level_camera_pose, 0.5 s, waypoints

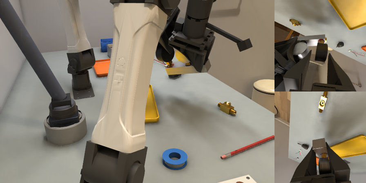R 172 223 665, -6 92 39, -53 30 -79, 32. L 69 188 714, 61 73 29, -55 13 82, 49. Camera 351, -2 41 91, 100 4 0
R543556416494592539447530421032 L517547429561573529445513582049

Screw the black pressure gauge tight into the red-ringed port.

R543556416494592539447530421022 L518549429562573529448511585017
